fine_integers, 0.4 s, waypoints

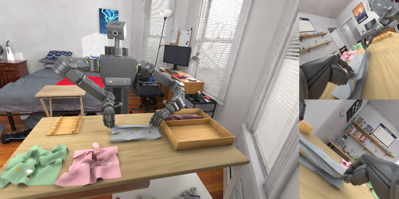R 541 -55 42, 55 6 -83, 83 0 56, 0, tips 11 36 104, 18 42 105, 3 39 106, -11 39 102, -24 40 92. L 553 174 48, 2 -48 -88, -52 75 -41, 0, tips 15 -44 101, 19 -51 107, 3 -38 103, -11 -38 102, -23 -40 92. Base. Camera 1273 -71 499, -89 26 -37, 25 96 8
54090,-5459,4155,18862,19288,6390,0,1145,3572,10395,1818,4173,10540,310,3876,10561,-1075,3859,10232,-2364,4009,9203,55265,17352,4776,8037,-28229,7230,0,1502,-4380,10094,1921,-5102,10709,252,-3799,10290,-1082,-3832,10245,-2272,-3998,9163,0,0,0

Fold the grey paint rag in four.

55719,-5471,8739,19161,19509,6154,0,1928,7342,7747,1490,1819,9265,505,2615,9785,-1075,3853,10232,-2356,4006,9203,57092,17363,9070,8041,-28240,7219,0,1910,-7177,7996,1537,-2099,9210,446,-3207,9931,-1081,-3825,10245,-2274,-3992,9163,-8,-3,1
